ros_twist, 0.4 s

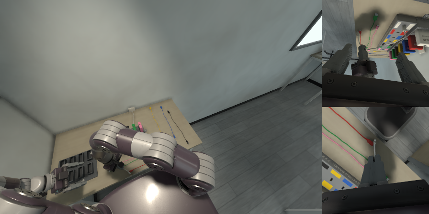R 302 119 109, -15 -19 -97, -80 60 0, 2. L 321 302 193, 15 -67 -73, 99 8 13, 94. Base. Camera 14 -27 911, 61 -26 -75, -39 -92 0

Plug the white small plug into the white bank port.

right_twist: {linear: {x: 0.042, y: -0.108, z: -0.020}, angular: {x: 0.00, y: 0.00, z: 1.22}}
right_gripper: {position: 0.000}
left_twist: {linear: {x: 0.000, y: 0.000, z: 0.000}, angular: {x: 0.00, y: 0.00, z: 0.00}}
left_gripper: {position: 0.094}
cmd_vel: {linear: {x: 0.000, y: 0.000}, angular: {z: 0.000}}
